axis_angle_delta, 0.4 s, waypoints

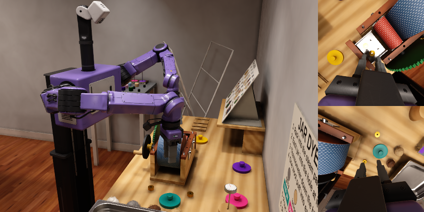R 573 -195 166, -1 0 -100, 72 -69 -1, 34. L 454 154 158, 26 -23 -94, -64 -77 1, 29. Base. Camera 960 -1078 695, -42 85 -32, 90 44 0

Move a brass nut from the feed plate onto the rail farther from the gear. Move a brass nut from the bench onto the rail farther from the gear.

right position: 7.3 2.0 -8.9; rotation: -0.01 -0.05 -1.00 14.3
left position: 2.6 -0.3 -2.7; rotation: 0.13 0.36 0.93 43.1; gripper: 3.2
base: 0.0 0.0 0.0
